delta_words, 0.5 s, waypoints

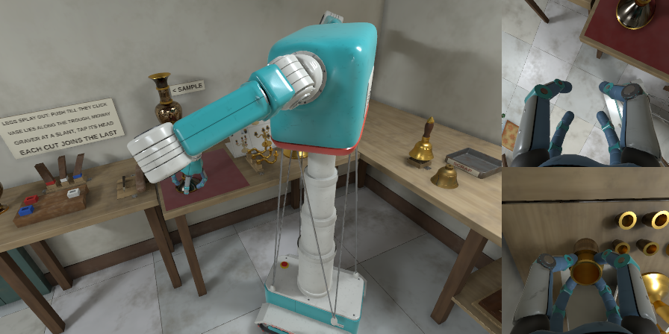R 264 615 1553, 0 100 1, -40 1 -91, 37, tips 0 -24 122, 26 0 122, 0 26 122, -24 0 122. L -261 531 772, -31 94 14, -1 -16 99, 56, tips 0 35 123, 34 0 123, 0 -34 123, -34 0 123. Base. Camera 735, -5 53 85, 100 9 0

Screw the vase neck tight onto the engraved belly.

R left 15 up 198 near 15 tipaway 1 close 15t500532479i457500468m500457468r542500467 L right 0 open 1t500500500i500500500m500500500r500500500 B500500500
